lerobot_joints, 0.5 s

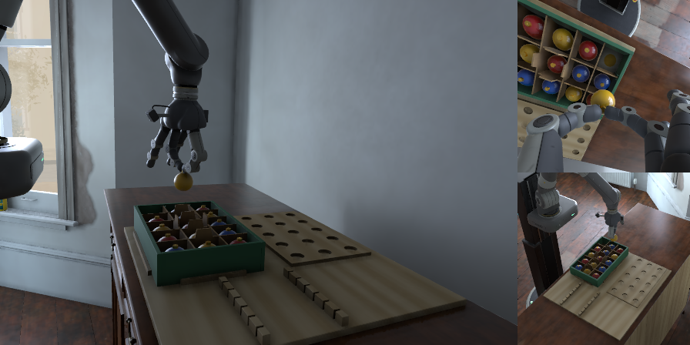R joints 16 17 32 124 -22 49 -101, 472 106 1112, -1 4 -100, -35 94 4, 3, tips 0 -16 158, 30 111 168, 0 11 160, -30 111 167. Torso joints 905. Base. Camera 261 -821 1277, 40 90 -17, 91 -40 5
{"j1.pos": 16.4, "j2.pos": 16.5, "j3.pos": 32.3, "j4.pos": 124.1, "j5.pos": -22.1, "j6.pos": 48.7, "j7.pos": -101.3, "grip.pos": 2, "thumb_x.pos": 0.0, "thumb_y.pos": -15.6, "thumb_z.pos": 157.6, "index_x.pos": 30.3, "index_y.pos": 110.6, "index_z.pos": 167.6, "middle_x.pos": 0.0, "middle_y.pos": 11.0, "middle_z.pos": 160.0, "ring_x.pos": -30.3, "ring_y.pos": 110.8, "ring_z.pos": 167.3, "t1.pos": 905.0, "forward.pos": 0.0, "left.pos": 0.0, "turn_left.pos": 0.0}

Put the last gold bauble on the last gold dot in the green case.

{"j1.pos": 16.4, "j2.pos": 13.7, "j3.pos": 32.7, "j4.pos": 137.6, "j5.pos": -18.4, "j6.pos": 36.3, "j7.pos": -96.5, "grip.pos": 0, "thumb_x.pos": 0.0, "thumb_y.pos": -14.7, "thumb_z.pos": 156.9, "index_x.pos": 30.3, "index_y.pos": 110.3, "index_z.pos": 167.7, "middle_x.pos": 0.0, "middle_y.pos": 9.2, "middle_z.pos": 158.7, "ring_x.pos": -30.3, "ring_y.pos": 110.7, "ring_z.pos": 167.4, "t1.pos": 905.0, "forward.pos": 0.1, "left.pos": 0.0, "turn_left.pos": 0.0}
